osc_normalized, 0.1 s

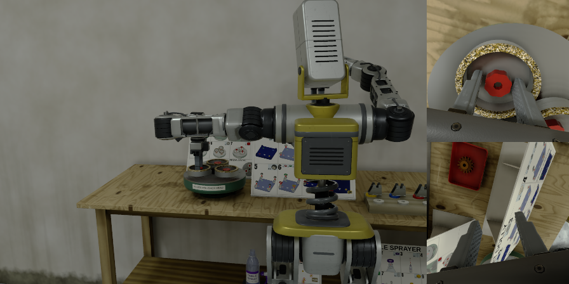R 530 -19 363, 1 0 -100, -90 -44 -1, 45. L 365 473 119, -1 0 -100, 100 0 -1, 40. Base. Camera -1278 110 594, 96 17 -21, 17 -98 -3

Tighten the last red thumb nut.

[0.000, 0.000, 0.000, 0.000, 0.000, 0.000, 0.18, -0.004, 0.002, 0.001, 0.002, -0.011, 0.331, 0.27, 0.000, 0.000, 0.000]
